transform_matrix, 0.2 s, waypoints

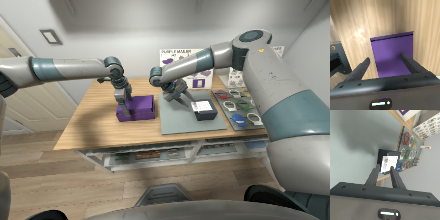R 573 -199 928, 1 -71 -70, 2 -70 71, 39. L 606 166 896, 7 0 -100, 100 0 7, 115. Base. Head -6 49. Camera 134 -6 1386, 65 -7 -76, -10 -100 0
right matrix: 1.000 0.016 0.009 0.573 0.018 -0.704 -0.710 -0.199 -0.004 0.710 -0.704 0.928; gripper: 0.039
left matrix: 0.002 0.998 0.067 0.606 1.000 -0.002 0.000 0.166 0.000 0.067 -0.998 0.896; gripper: 0.115
base: 0.000 0.000 0.000
head: -0.098 0.851

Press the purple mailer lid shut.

right matrix: 1.000 0.015 0.011 0.574 0.019 -0.706 -0.708 -0.199 -0.003 0.708 -0.707 0.926
left matrix: 0.012 0.998 0.064 0.604 1.000 -0.012 0.001 0.166 0.002 0.064 -0.998 0.882; gripper: 0.114
base: 0.000 0.001 0.000
head: -0.095 0.850
